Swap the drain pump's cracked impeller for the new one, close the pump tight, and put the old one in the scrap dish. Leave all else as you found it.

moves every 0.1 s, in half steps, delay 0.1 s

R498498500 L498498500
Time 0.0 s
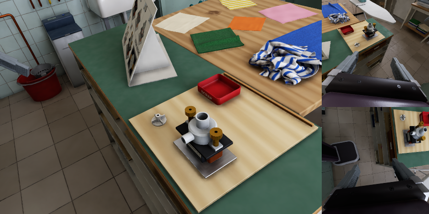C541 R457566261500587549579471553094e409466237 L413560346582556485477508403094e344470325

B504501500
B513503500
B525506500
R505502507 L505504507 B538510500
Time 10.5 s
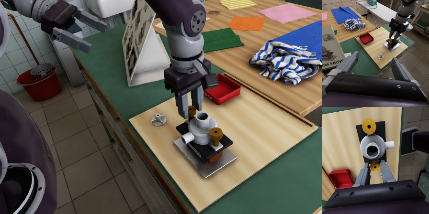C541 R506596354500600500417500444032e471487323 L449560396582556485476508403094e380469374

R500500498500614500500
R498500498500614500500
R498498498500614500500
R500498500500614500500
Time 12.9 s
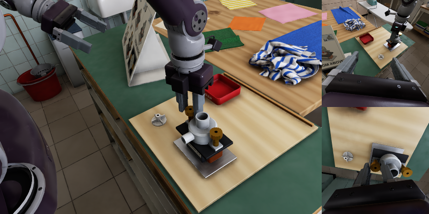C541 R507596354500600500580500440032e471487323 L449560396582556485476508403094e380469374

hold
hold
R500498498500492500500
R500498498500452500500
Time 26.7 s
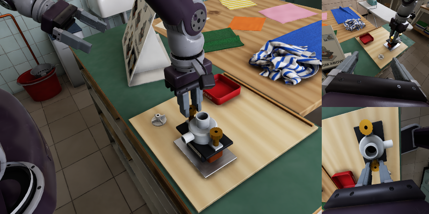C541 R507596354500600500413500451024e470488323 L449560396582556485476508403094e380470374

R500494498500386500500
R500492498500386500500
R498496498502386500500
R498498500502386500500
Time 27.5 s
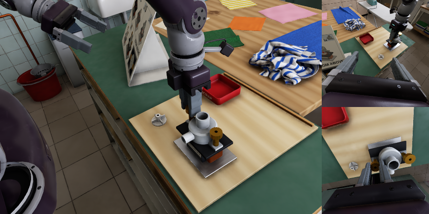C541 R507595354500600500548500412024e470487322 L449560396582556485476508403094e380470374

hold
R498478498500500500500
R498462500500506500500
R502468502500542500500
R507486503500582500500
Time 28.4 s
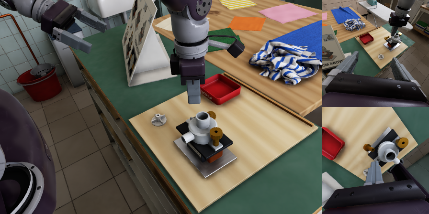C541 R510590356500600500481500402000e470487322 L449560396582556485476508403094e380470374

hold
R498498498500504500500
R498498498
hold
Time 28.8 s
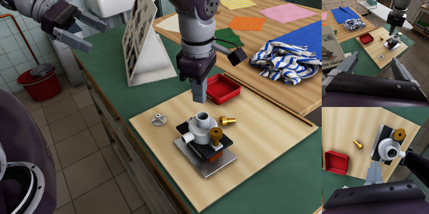C541 R513591358500600500452500412000e472489323 L449560396582556485476508403094e380470374

hold
R500500500500506500540
R507502503501536496540
R515506506503570491536
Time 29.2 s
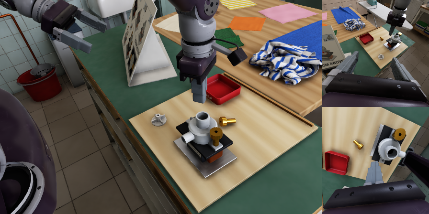C541 R513591358500600500450500413009e472489324 L449560396582556485476508403094e380470374

R520510509504590489500
R524512510508600488500
R524514510510604488500
R524514508512604490500
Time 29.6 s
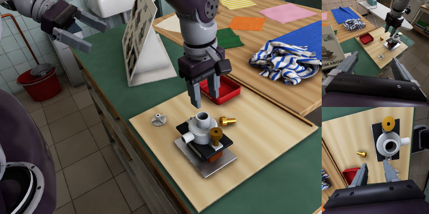C541 R517593360507600502410507457045e473490325 L449560396582556485476508403094e380470374

R522516510514602489500
R522516510516602489500
R524520510519602491500
R524522510523602492500
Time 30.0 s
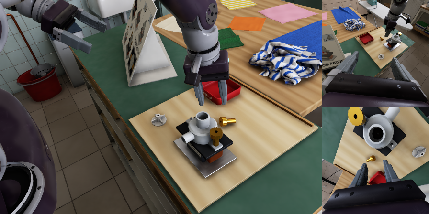C541 R522597362516599503406515531045e474493327 L449560396582556485476508403094e380470374

R524526510525602492500
R522532509525598492500
R519542507523584492500
R515546506519566495500
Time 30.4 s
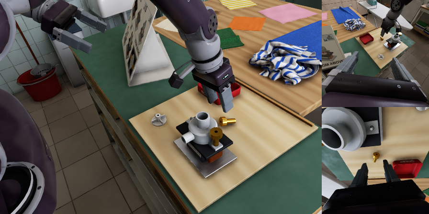C541 R527602364524597504445510583045e476499329 L449560396582556485476508403094e380470374

R507538503512538496500
R500524500
R498512498
R497504496
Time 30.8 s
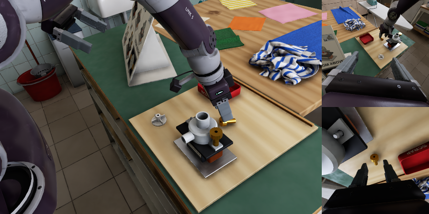C541 R530611366529596505483501598045e478505331 L449560396582556485476508403094e380470374

R500500498
hold
hold
hold
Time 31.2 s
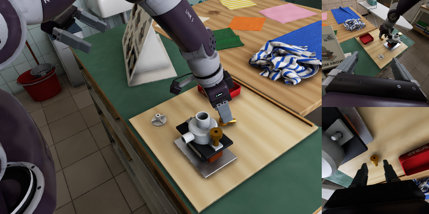C541 R530612366529596505482501598045e478506331 L449560396582556485476508403094e380470374

R499516496502500500500
R499534496
R500538498
R500530500
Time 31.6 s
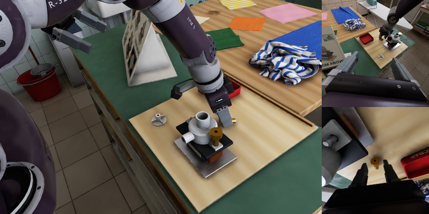C541 R530617365529596505482500598045e479508332 L449560396582556485476508403094e380470374

R498518498
R498510498
hold
hold
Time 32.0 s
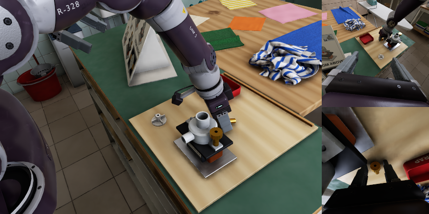C541 R530621365529596505482500598045e480512333 L449560396582556485476508403094e380470374

hold
R498498498500500500460
R498498498500500500460
R498498498500500500460
R500498498
hold
R500498498500500500460
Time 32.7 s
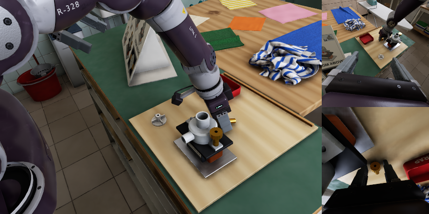C541 R530621365529596505482500598045e480512333 L449560396582556485476508403094e380470374

hold
hold
R498488498
R498470498
R501446496506508499500
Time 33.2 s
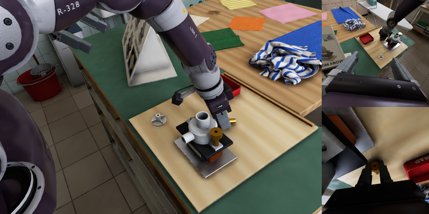C541 R530620365529596505482500598024e480511333 L449560396582556485476508403094e380470374

R505428491516522499500
R511424482531542501500
R518434473547564502500
R521452470554570505500
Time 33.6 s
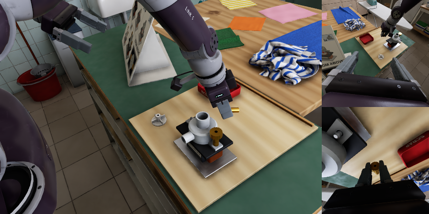C541 R531609364530595510493492599024e477501327 L449560396582556485476508403094e380470374

R522468472550560508500e491488449 Le500498500
R518480475542550509500
R516484477544550511500
R518486473554560517500
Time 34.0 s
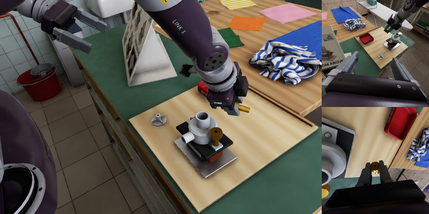C541 R536600358535588530541456580024e475497316 L449561396581556485476508403094e380470374

R521488468565568526500
R521494466570568533500
R523500466571564537500e509536456
R523508466572562543500e529528465
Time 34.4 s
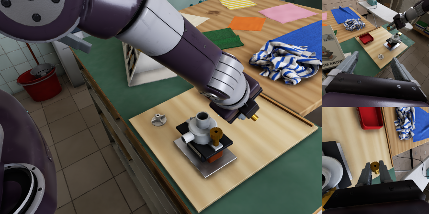C541 R540598352539577550576442529024e468508303 L449560395582556485476508403094e380470374

R525516465573558547500
R523530466573552551500
R521542466567544548500
R514554475547530537500
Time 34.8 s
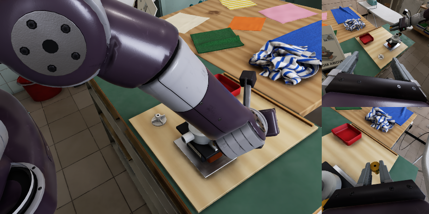C541 R546601344541558570591473469024e476516296 L449560396582556485476508403094e380469375

R506556485528518522500e524564488 Le500500502
R499546494512508510500e511550494 Le501500504
R494532501
R494518501
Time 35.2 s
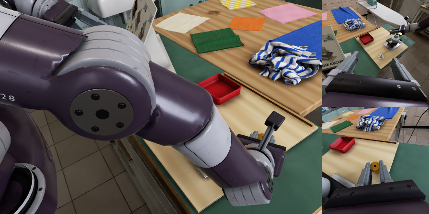C541 R548611340543548577588500452024e482529292 L449560395582556485476508403094e380469375

R496508501
hold
hold
R496508501498500502511
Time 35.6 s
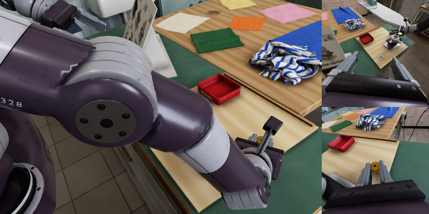C541 R548614341543547577587500451024e483531292 L449560395582556485476508403094e380469375

hold
hold
R500498500
hold
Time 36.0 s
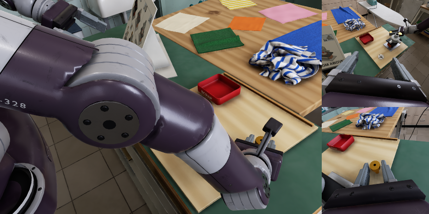C541 R548615341543548577587500451035e483531293 L449560396582556485476508403094e380469375

R498484498
R496468499
R489448498493502505500
R479432497486502514500
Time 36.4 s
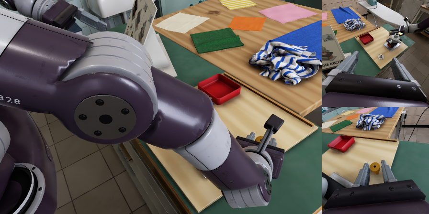C541 R548612340543548577587500451035e482528292 L449560396582556485476508403094e380469375

R465428496476506526500
R452438494465508534500
R448450491458512540500
R447458487456514540500
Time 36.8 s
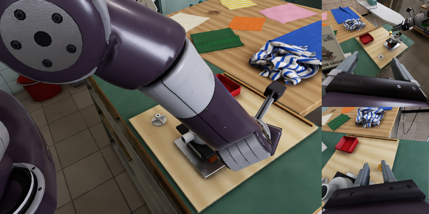C541 R541599339536566565584506447035e475508295 L449560395582556485476508403094e380469375

R447464485456514538500
R445468487455514536500
R443472487453516534500
R445476485453518532500
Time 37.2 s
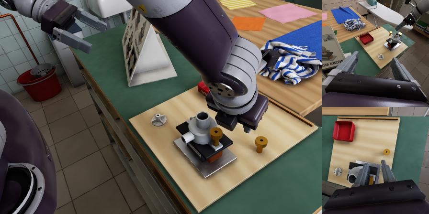C541 R530591337520590538576510435035e474488301 L449560396582556485476508403094e380469375

R449480484454518530500
R455486483458516525500
R469496487470510517500
R487508494
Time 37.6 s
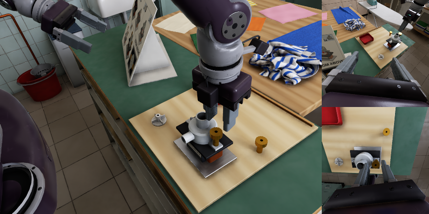C541 R521588335505599510566504425035e472482309 L449560396582556485477508403094e380469375

R496512499
R498508498
R498502498
hold
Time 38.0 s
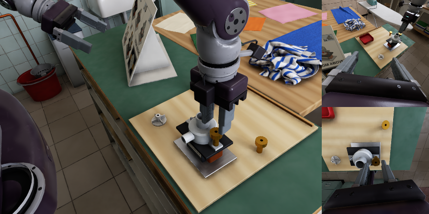C541 R518589334500600500564501423035e473484310 L449560396582556485476508403094e380469375

hold
R500512498
R502524498
R500528498
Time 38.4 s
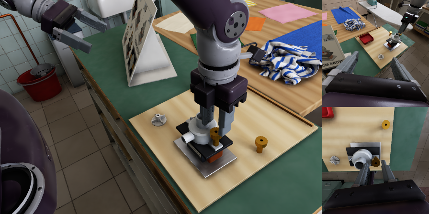C541 R518591334499600500564501423035e474484311 L449560396582556485476508403094e380469375

R498526498
R498518498
R498510498500500498500
hold
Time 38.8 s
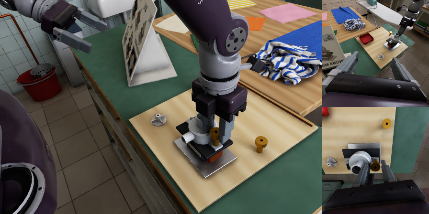C541 R519596333499600500564501423035e477487312 L449560396582556485476508403094e380469375

hold
hold
R498498498500500500465
hold
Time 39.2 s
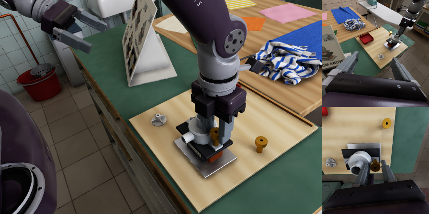C541 R519597333500600500564500423030e477488312 L449560396582556485476508403094e380469375

hold
hold
R500498498500476500500
R500498498500432500500
R500498498500398500500
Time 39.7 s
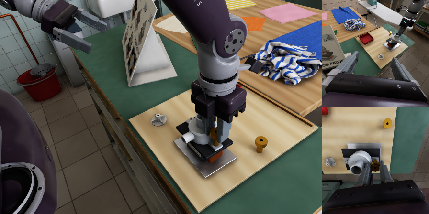C541 R519597333500600500565500424026e477488312 L449560396582556485476508403094e380469375

R500498498502386500500
R500498498502386500500
R500498498500386500500
R502498498500386500500
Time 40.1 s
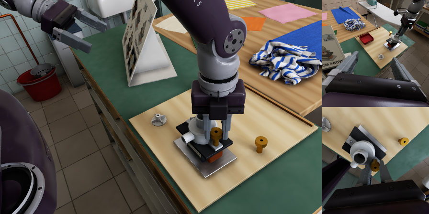C541 R519597333500600500600500497026e477488312 L449560396582556485476508403094e380469375

R502498498500386500500
R502498500502386500500
R502498500502386502500
R502498500500386500500
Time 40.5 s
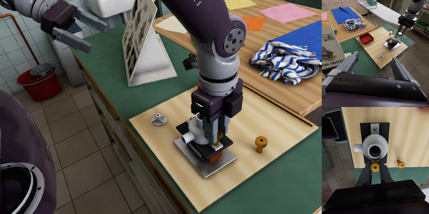C541 R519597333500600500577500564026e477488312 L449560396582556485476508403094e380469375

R502498500500386498500
R502498500500386500500
R502498500502386500500
R502498502502386500500
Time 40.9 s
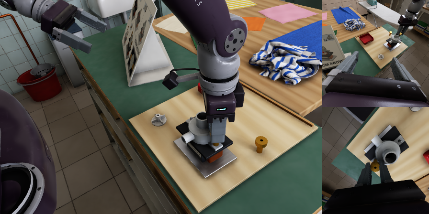C541 R519597333499600500493500600026e477488312 L449560396582556485476508403094e380469375

R502498502502386498500
R500498502502386498500
R500498502502386500500
R500498500502386500500
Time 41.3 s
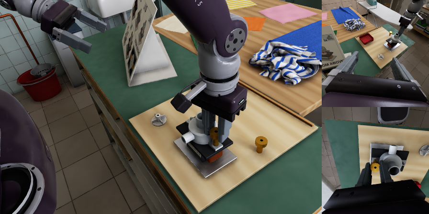C541 R519597334500600500421500562025e477488312 L449560395582556485476508403094e380469375

R500498500502386500500
R500498498502386500500
R500498498502386500500
R500498498502386500500
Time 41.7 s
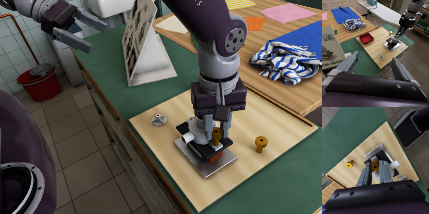C541 R519597334500600500400500493024e477488312 L449560396582556485476508403094e380469375

R500498498502386500500
R500498498502386500500
R500498498502386500500
R500498498502386500500
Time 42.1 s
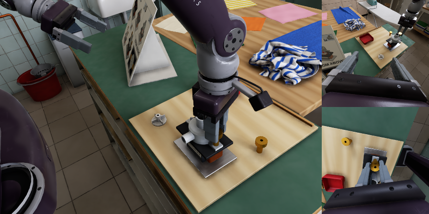C541 R518597334500600500438500421024e476488312 L449560396582556485476508403094e380469375

R502498498502386500500
R502498500502412500500
R502498500502456500500
hold
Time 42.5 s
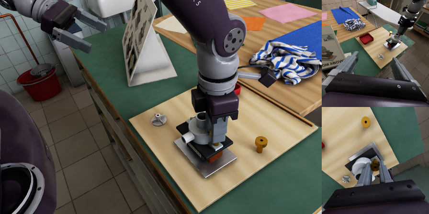C541 R518597333500600499515499401024e476488312 L449560396582556485476508403094e380469375

R502498500502498500500
hold
hold
R500498500502548500510
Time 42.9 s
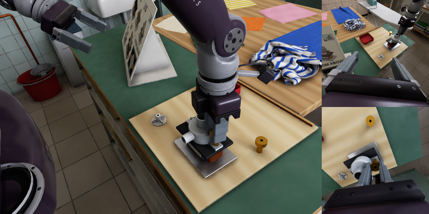C541 R518597333500600499527499404024e476488312 L449560396582556485476508403094e380469375

R502498500500594500508
R502498500500616500500
R498498500500616500500
R496498499500614498500
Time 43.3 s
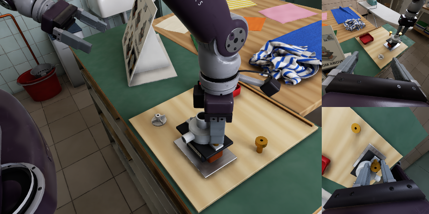C541 R519596333499600499484499401032e477488312 L449560396582556485476508403094e380469375

R496498499500614498500
R498498498500614500500
R500498500500614500500
R500498500498614500500
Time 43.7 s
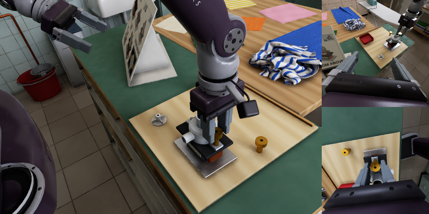C541 R519596333500600500415500447032e476488312 L449560396582556485476508403094e380469375

R498498498498614500500
R498498498500614500500
R498498498500614500500
R498498498500614500500
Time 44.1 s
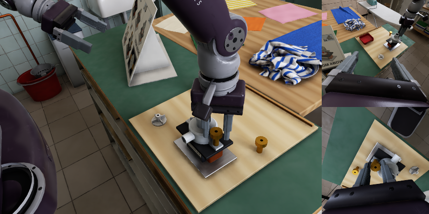C541 R519596334500600500407500537032e476488312 L449560396582556485476508403094e380469375

R498498500500614500500
R498498500500614500500
R498498498500614500500
R498498498500612500500
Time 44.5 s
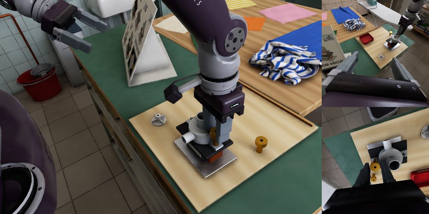C541 R519596334500600500456500590032e476488312 L449560396582556485476508403094e380469375

R498498498500612500500
R500498500500614500500
R500498500500614500500
R498498498500614500500
